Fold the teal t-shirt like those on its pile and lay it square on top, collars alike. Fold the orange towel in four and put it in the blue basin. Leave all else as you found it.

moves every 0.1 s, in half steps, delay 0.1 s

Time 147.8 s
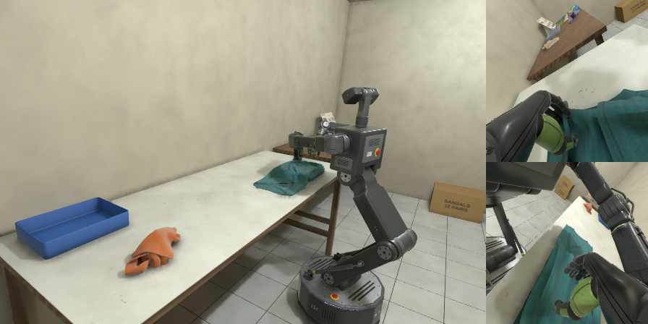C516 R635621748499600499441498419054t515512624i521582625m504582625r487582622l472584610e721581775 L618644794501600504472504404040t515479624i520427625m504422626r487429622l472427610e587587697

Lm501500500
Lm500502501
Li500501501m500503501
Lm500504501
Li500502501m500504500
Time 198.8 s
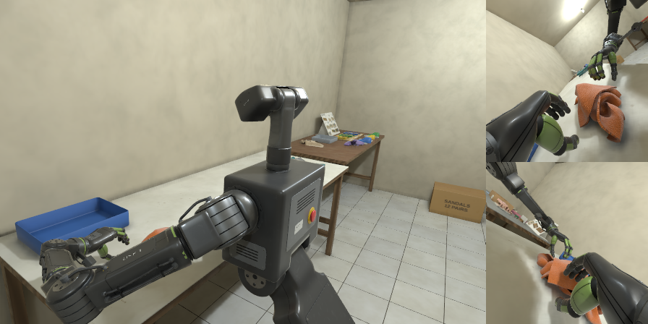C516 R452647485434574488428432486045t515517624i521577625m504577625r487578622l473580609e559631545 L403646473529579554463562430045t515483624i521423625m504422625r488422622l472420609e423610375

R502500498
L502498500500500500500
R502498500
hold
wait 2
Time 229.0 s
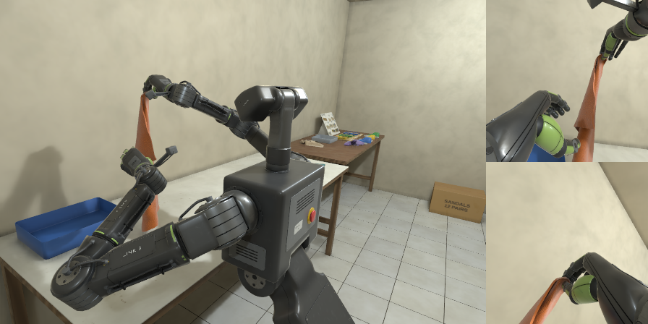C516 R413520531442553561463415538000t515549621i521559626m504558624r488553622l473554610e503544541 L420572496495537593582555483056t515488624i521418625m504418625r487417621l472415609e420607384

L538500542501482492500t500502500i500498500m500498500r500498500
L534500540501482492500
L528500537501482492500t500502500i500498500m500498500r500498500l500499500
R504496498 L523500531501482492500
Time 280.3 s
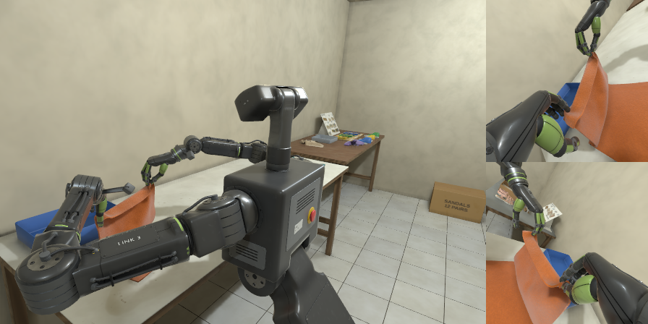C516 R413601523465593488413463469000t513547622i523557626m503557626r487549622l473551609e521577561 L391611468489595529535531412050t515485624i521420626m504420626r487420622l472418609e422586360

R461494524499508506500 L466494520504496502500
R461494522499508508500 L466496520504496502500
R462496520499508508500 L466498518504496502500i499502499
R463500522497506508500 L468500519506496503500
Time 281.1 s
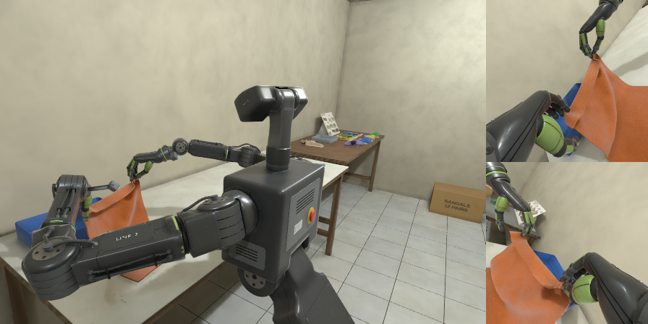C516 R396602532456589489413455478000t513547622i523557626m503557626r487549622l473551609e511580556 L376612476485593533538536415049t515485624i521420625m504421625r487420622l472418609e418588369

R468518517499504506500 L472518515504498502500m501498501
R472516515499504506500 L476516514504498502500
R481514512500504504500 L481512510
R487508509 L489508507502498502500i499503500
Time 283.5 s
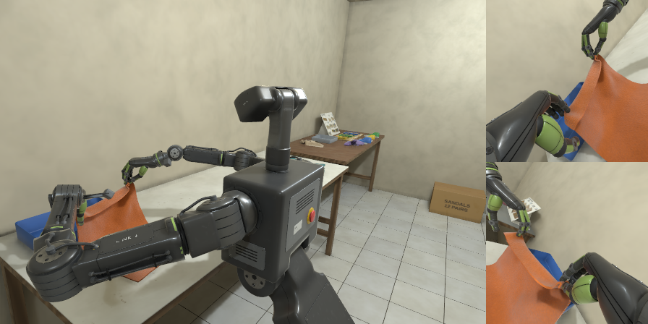C516 R390607534452587489415451481000t513547622i523557626m503557626r487549622l473551609e508584553 L371617478483592536539540417049t515485624i521421626m504420625r487420622l472418609e418591371

R545494479500494496500 L540496484498502498500
R547496479500494496500e528492517 L540496482496500498500
R547500479501494494500e530486517 L540498482496502500500m501499500
R544498481503494494500e525490515 L540500482496502500500e508492479
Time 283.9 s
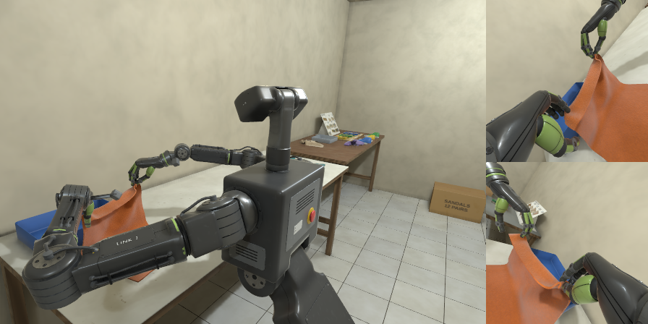C516 R399607530455589488414454477000t513547622i523557626m503557626r487549622l473551609e515583558 L379616474484592535539538416049t515485624i521422626m504420625r487420622l472418609e420590366

R545502479503494492500e521500510 L540502482496502498500i499501499
R543500479501494494500e523496511 L538498484498502498500
R545510479501492492500 L540506482496502498500
R544510481503492492500 L540508482496502500500i499500500
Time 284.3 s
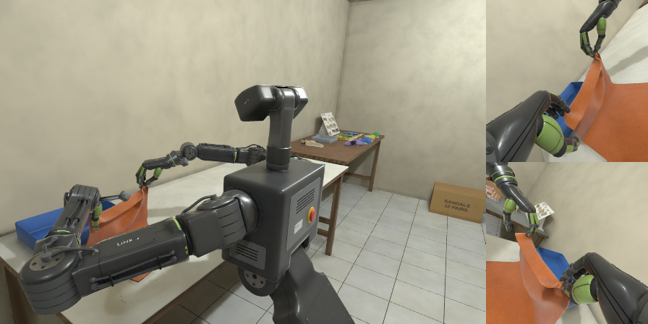C516 R409607526460591488413458473000t513547622i523557626m503557626r487549622l473551609e521581561 L387617471485593533538536415049t515485624i521422625m504420625r487420622l472418609e422588360

R542508481503492492500 L538506484496504500500
R540512480503492492500 L536508484m500500501
R540514480503492492500 L536510484496502498500
R538516482503492492500 L534512484496502498500i500500501
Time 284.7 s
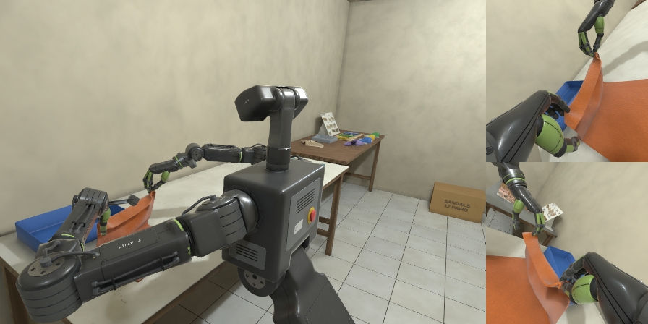C516 R418610521466593488413464467000t513547622i523557626m503557626r487549622l473551609e526581562 L395619467486594531537534413050t515485624i521421625m504420625r487420622l472418609e425588356

R538520482503492492500 L534514486
R538524482503492492500 L534518486496502500500
R536528482503492492500 L532524485496502498500m500501499
R534530484503492492500e512504503 L530526485496502498500i500500499
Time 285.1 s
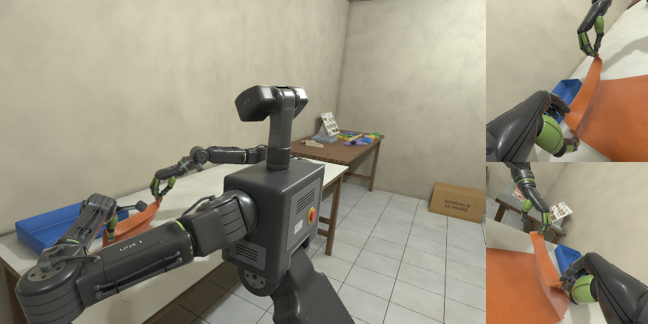C516 R426615517472595488413470461000t513547622i523557626m503557626r487549622l473551609e529582564 L402623463488595529536531412050t515485624i521421626m504420626r487420622l472418609e427587352

R532532483503492492500e510500503 L530528485
R530532483503490494500 L528526487496500500500
R528532485503490494500 L525528489496500498500
R527534489503492494500 L523528490496502498500
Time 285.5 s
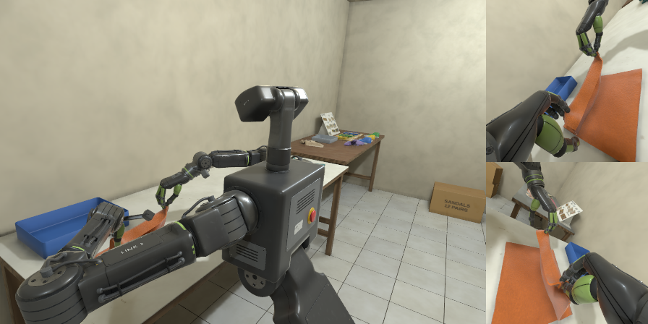C516 R433622514478597489415475454000t513547622i523557626m503557626r487549622l473551609e532583564 L408629460489596526536528411049t515485624i521421625m504421625r487420622l472418609e429588349

R525536489503492494500 L523530490496502500500
R523536488503492494500 L523530490496502500500
R524538486505492492500 L523532490
R523540488505492492500 L519532490496500500500m501500500
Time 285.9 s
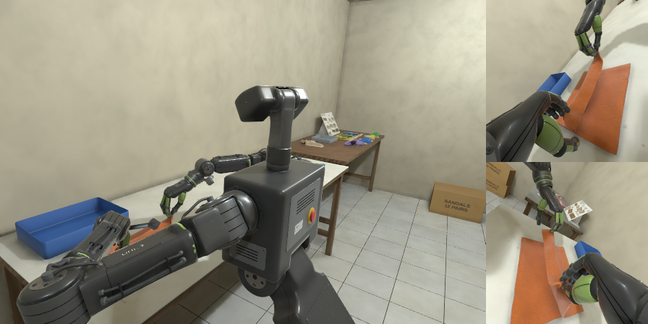C516 R438630511483598489417480449000t513547622i523557626m503557626r487549622l473551609e533585564 L413636457491597524535526410050t515485624i521421625m504421625r487420622l472418609e431589348

R519538490503492494500 L517530492
R515534492502494496500 L515526494498502500500i500499501
R511524495502496496500 L510520497498502498500
R508516497502496498500 L506514497m500501500
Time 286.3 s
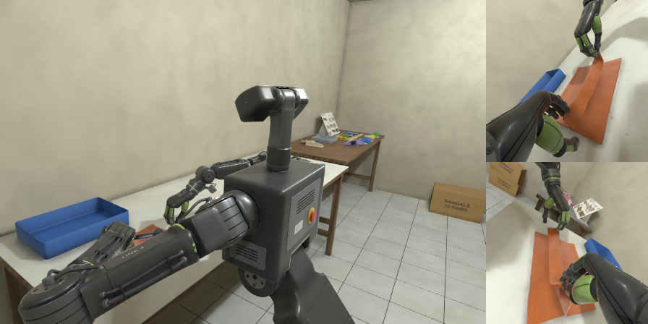C516 R442639509488599491419485444000t513547622i523557626m503557626r487549622l473551609e533589564 L416643456491597522534524409050t515485624i521421625m504420625r487420622l472418609e432591347

R506508499 L506506499
hold
hold
L502498500i500500499
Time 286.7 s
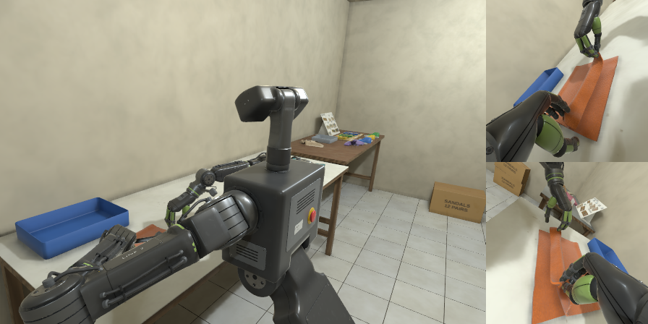C516 R443641508489599492420486442000t513547622i523557626m503557626r487549622l473551609e533589564 L417645455492597521534523409050t515485624i521421625m504421625r487420622l472418609e432592347

hold
R506498499 L504498498
R510498497 L508498497
R515500496500498500500 L513500493i499499500
R517502494 L517500492m499500500
R519504492500496500500 L517502492
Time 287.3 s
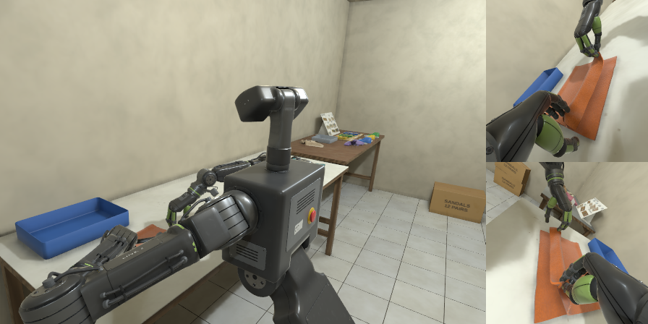C516 R445641508489599492420486442000t513547622i523557626m503557626r487549622l473551609e534589564 L418645455492597521534523409050t515485624i521421625m504421625r487420622l472418609e433591346

R519506492500496500500 L515504492
R517508494e508494503 L513506493
R515510496500498498500e502498500 L513508493
R510512497502496498500e502504500 L511510495
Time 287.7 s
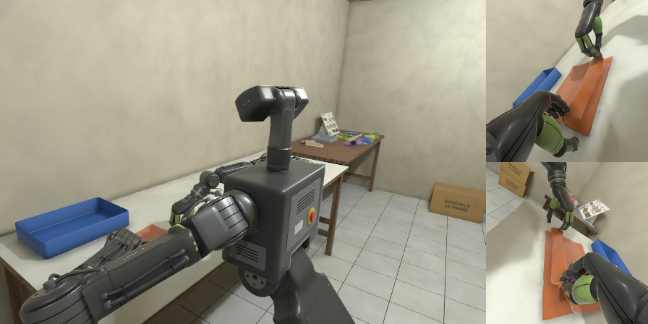C516 R449643506489599492421486440000t513547622i523557626m503557626r487549622l473551609e537589565 L422647453492597521534523409050t515485624i520420625m503421625r487420622l472418609e434591345

R510516497502496498500e498508498 L509512495m501500499
R508516497502498498500e496506498 L506512497i501501501m501500500
R506514497e496504498 L504512498m501500500
R504512498500500498500 L504510498
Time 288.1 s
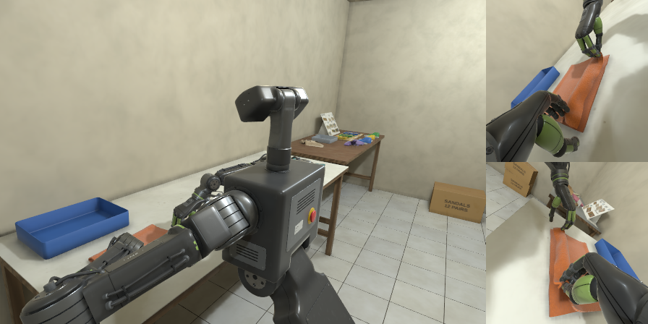C516 R450647506491599493422488438000t513547622i523557626m503557626r487549622l473551609e536591564 L423650452492597522534523409050t515485624i521420626m504421625r487420622l472418609e434592344

R504508498 L502506500
Li500500499
R502500500 L502498500
hold
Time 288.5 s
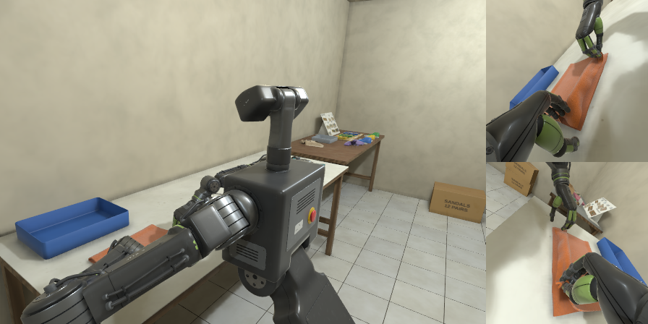C516 R451649505492599493422489438000t513547622i523557626m503557626r487549622l473551609e536591564 L423651452492597521534523409049t515485624i521421625m504421625r487420622l472418609e434592345

R502498500
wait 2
R500488500 L500490500
R498480502 L498482502
R496470504500502502500 L493474505
